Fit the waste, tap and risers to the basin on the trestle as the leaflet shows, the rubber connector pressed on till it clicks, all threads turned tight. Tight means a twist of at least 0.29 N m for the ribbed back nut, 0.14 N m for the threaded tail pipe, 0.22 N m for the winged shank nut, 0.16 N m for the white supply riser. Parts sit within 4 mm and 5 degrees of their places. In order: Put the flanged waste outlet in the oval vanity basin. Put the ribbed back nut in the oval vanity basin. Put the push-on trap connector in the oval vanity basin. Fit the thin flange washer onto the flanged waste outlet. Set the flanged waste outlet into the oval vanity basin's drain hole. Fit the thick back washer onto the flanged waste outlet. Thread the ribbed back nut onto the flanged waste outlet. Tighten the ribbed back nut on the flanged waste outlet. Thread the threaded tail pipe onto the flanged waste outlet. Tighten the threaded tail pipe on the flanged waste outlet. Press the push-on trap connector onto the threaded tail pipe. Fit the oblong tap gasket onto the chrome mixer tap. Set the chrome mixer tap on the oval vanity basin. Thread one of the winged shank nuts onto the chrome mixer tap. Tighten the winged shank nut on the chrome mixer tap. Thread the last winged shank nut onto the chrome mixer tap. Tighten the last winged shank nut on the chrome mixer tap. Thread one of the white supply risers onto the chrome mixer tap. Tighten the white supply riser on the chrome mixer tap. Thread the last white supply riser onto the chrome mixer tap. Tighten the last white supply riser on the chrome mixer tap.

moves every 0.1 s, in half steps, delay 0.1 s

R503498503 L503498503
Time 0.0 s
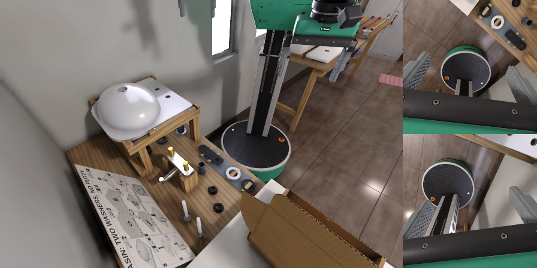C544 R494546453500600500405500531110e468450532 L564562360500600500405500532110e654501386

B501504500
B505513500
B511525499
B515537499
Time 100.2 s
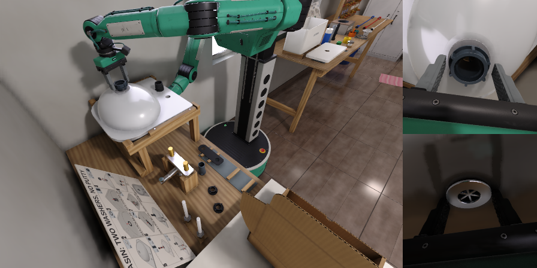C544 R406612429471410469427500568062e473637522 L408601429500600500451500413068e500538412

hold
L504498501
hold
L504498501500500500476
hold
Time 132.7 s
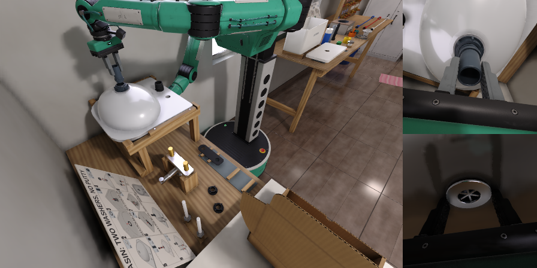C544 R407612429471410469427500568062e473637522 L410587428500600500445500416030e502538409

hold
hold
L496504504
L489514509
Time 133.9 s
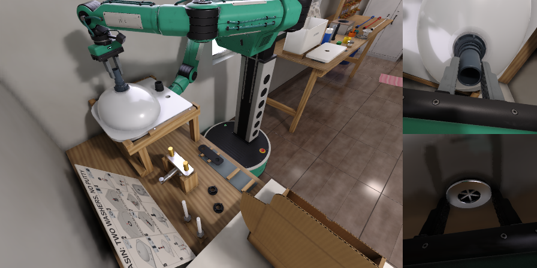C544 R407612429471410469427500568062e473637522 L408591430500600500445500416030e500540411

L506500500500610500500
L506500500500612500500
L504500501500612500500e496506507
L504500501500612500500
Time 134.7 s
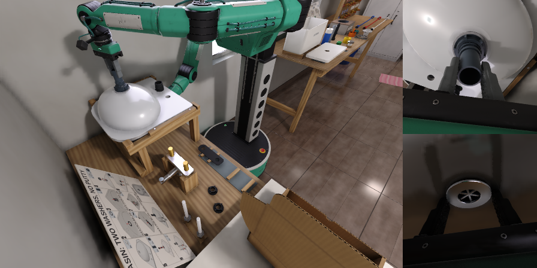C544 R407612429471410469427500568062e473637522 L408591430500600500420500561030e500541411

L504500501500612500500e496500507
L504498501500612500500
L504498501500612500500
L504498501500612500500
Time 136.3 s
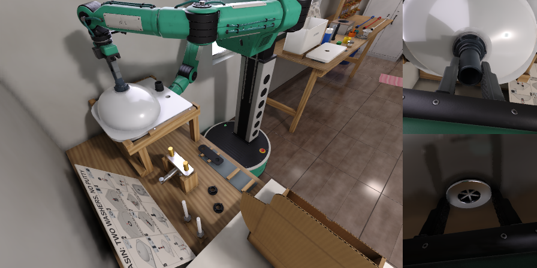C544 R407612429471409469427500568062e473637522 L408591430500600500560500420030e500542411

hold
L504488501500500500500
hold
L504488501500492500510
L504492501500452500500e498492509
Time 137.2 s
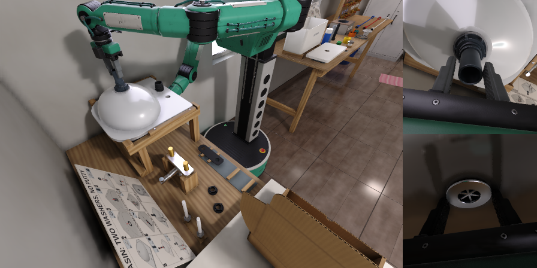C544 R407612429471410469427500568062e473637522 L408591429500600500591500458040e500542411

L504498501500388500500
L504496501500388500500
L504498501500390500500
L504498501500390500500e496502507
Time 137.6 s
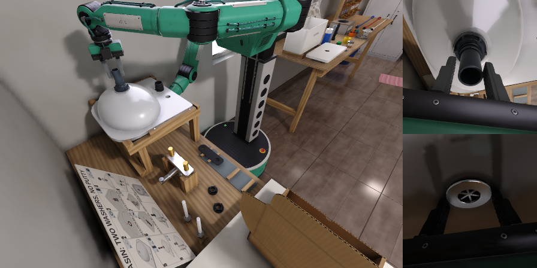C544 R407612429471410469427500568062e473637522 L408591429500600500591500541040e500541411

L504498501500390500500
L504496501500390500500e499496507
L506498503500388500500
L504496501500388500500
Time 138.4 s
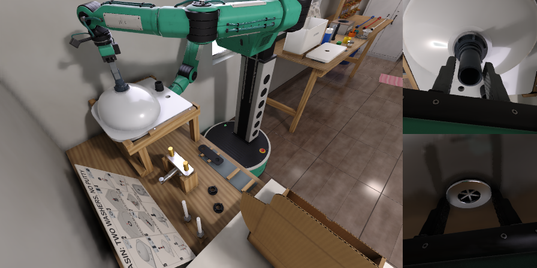C544 R407612429471410469427500568062e473637522 L408591429501600500447500585040e500541411

L504498501501390501500e500502503
L504496501501390501500
L504496501500388500500
L504498501500388500500e495496509
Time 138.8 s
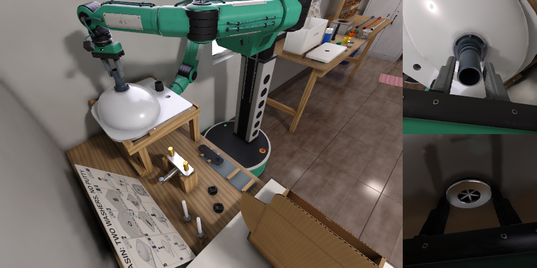C544 R407612429471410469427500568062e473637522 L408591429500600500401500515040e500541411

L504498501500390500500
L506494500499390501500
L504496501499396501500
L504498501500436500500
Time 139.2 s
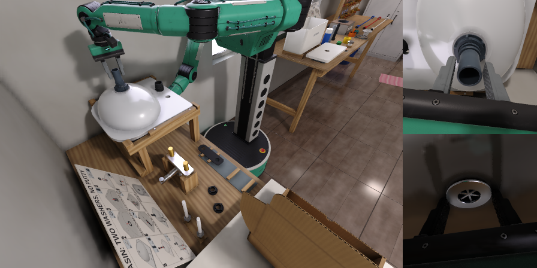C544 R407612429471410469427500568062e473637522 L408591429500600500424500435040e500540411

hold
hold
hold
L504496501500548500480e500500506
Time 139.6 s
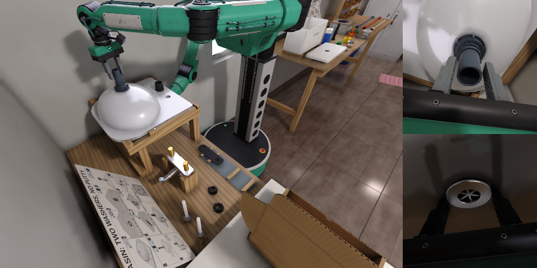C544 R407612429471410469427500568062e473637522 L408591429500600500445500416040e500541412

L504496501500594500500
L504496501500608500500
L504498501500610500500e502502504
L504498501501612501500
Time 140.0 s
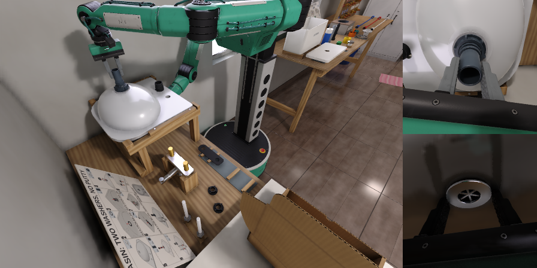C544 R407612429471410469427500568062e473636522 L408591430500600500414500450030e500541412

L504498501500612500500
L504498501500612500500e496502507
L504498501500610500500
L504498501500610500500
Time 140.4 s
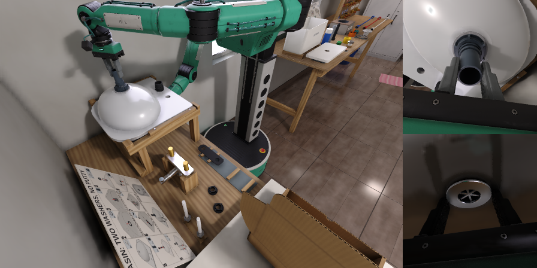C544 R407612429471410469427500568062e473637522 L408591430500600500410500543030e500541411

L504498501500612500500e493504507
L504498501500610500500
L504498501500610500500
L504498501500612500500e497504506
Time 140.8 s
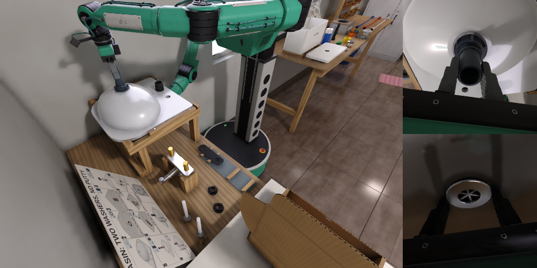C544 R407612429471410469427500568062e473637522 L408591430500600500473500596030e500541411

L504498501500612500500
L504498501500610500500
L504498501500610500500e496504507
L504498501500610500500
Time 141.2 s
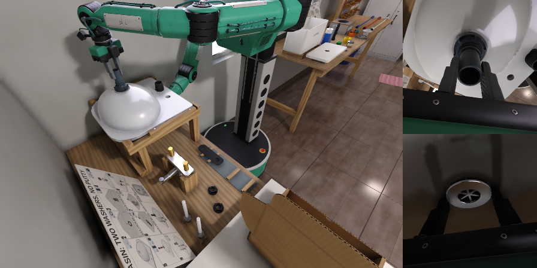C544 R407612429471410469427500568062e473637522 L408591429500600500555500583030e500542411

L504498501500612500500e495498509
L504498501500612500500
L504498501500612500500
L504498501500612500500
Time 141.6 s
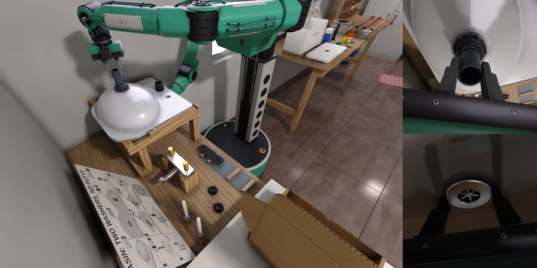C544 R407612429471410469427500568062e473637522 L408591429500600500599500513030e500541411

L504498501500610500500e495500509
L504498501500610500500
L504498501499602501500
L504498501499564501500
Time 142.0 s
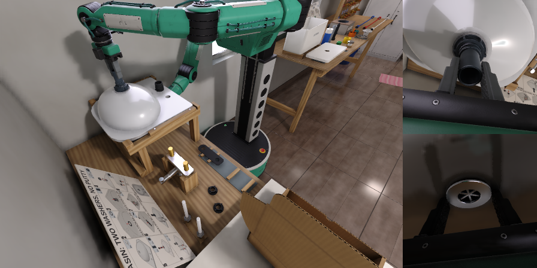C544 R407612429471410469427500568062e473637522 L408592429500600500581500442030e500542411

L506498500500522500500
hold
hold
L504498501500452500510
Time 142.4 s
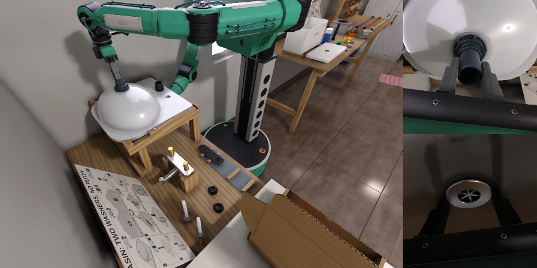C544 R407612429471410469427500568062e473637522 L408592429500600500553500415030e500542411

L506498500500404500500e493498507
L504498501499390501500
L504494501499390501500
L504496501500390500500e495500509
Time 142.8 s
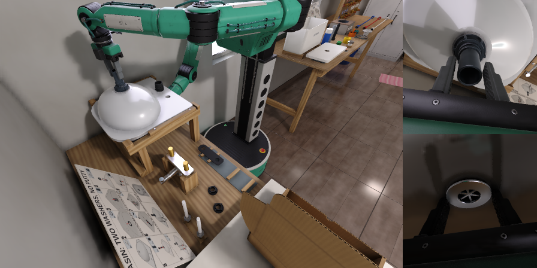C544 R407612429471410469427500568062e473637522 L408592429500600500590500457040e500542411

L504498501500388500500
L504498501500388500500
L506498500500388500500e496502507
L504496501500390500500
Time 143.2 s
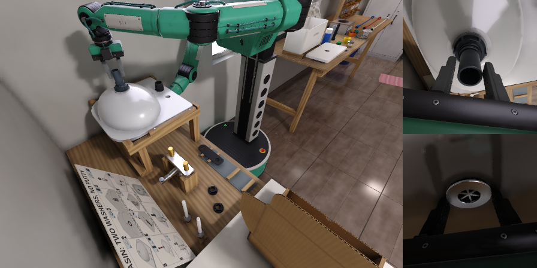C544 R407612429471410469427500568062e473637522 L408592429500600500591500541040e500542411

L504496501500390500500e499498507
L506498503500388500500
L504496501500388500500
L504498501500390500500e499500507
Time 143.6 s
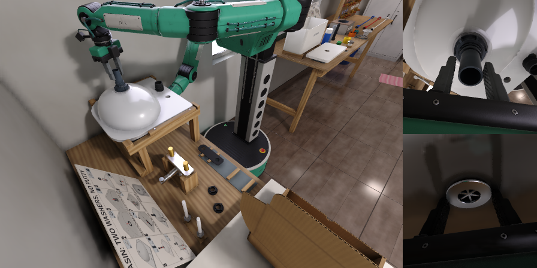C544 R407612429471410469427500568062e473637522 L408592429500600500529500596040e500541411

L504498501500390500500
L504496501499388501500
L506498503499390501500
L506498503501390501500e497500503
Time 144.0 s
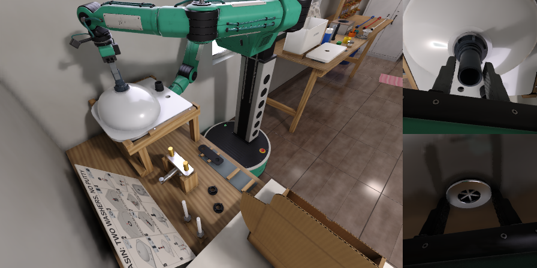C544 R407612429471410469427500568062e473637522 L408592429500600499446501584040e500541412

L504496501501388501500
L504496501500388500500
L504498501500390500500e496504507
L504498501499390501500
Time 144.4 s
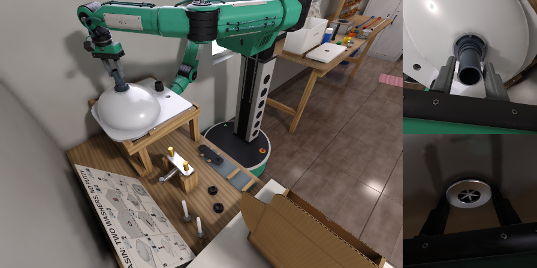C544 R407612429471410469427500568062e473637522 L408592430500600500401500515040e500541411

L506496500499388501500e496500504
L504498501500390500500
L504496501501398501500e495500506
L504498501501436501500
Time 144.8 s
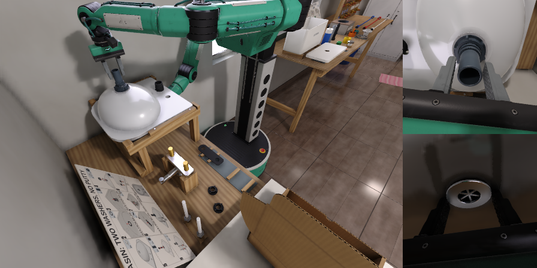C544 R407612429471410469427500568062e473636522 L408592429500600500424500435040e500541411

L506496500499478501500
hold
hold
L504498501500548500480
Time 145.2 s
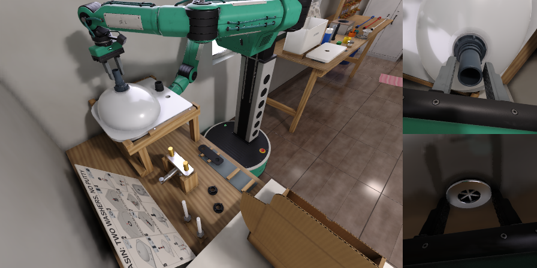C544 R407612429471410469427500568062e473637522 L409592430500600500446500416040e500540411

L504498501500596500500e492502509
L504498501500610500500
L504498501500612500500
L504498501500612500500e496502507
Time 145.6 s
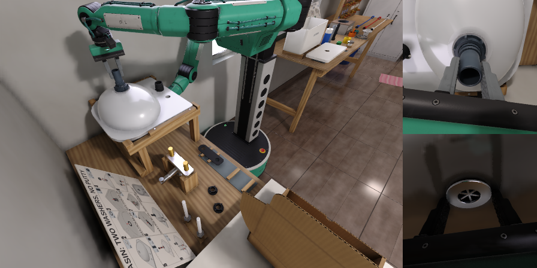C544 R407612429471410469427500568062e473637522 L408592429500600500409500459030e500541411

L504498501500610500500
L504498501500612500500
L504498501500612500500
L504498501500610500500e496502507
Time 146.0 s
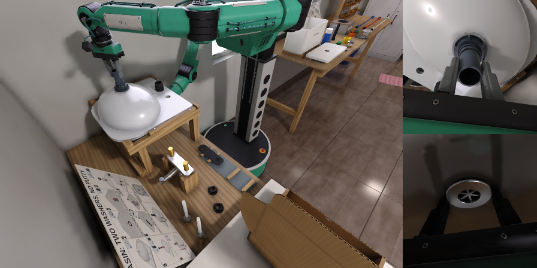C544 R407612429471410469427500568062e473637522 L408592429500600500410500543030e500541411

L504498501500610500500
L504498501500612500500
L506498500500612500500e497500506
L506498500500612500500
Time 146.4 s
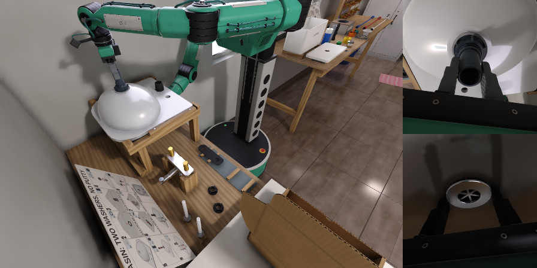C544 R407612429471410469427500568062e473637522 L408592429500600500473500596030e500542411

L506498500500610500500
L506498500500610500500
L506498500500612500500e496500507
L506496500500610500500
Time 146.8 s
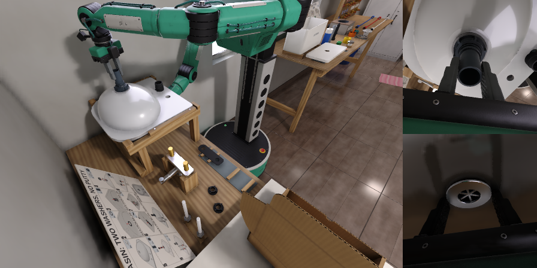C544 R407612429471410469427500568062e473637522 L408592430500600500555500583030e500542411

L506496500500610500500
L506496500500612500500
L506498500500612500500e496500507
L506496500500610500500
